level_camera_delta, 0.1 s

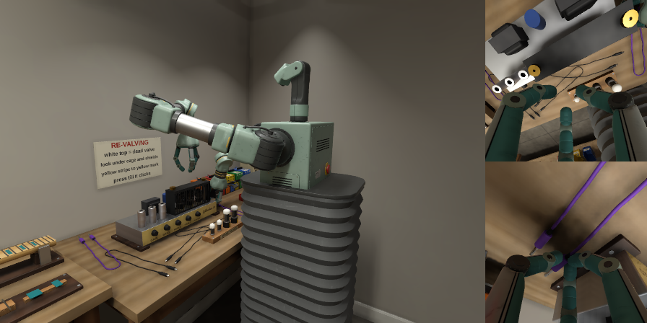R -144 449 1293, -22 97 11, -45 0 -89, 6, tips 0 -14 144, 7 7 143, -3 8 142. L -225 217 1061, 0 100 0, 52 0 86, 31, tips 0 24 147, 20 -12 146, -20 -12 146. Base. Camera 482, 0 17 98, 100 -1 0

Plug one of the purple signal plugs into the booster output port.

R505465507500500500512t500523486i476483479m520481480 L500500500500500500501t500500500i500500500m500500500 B500500500
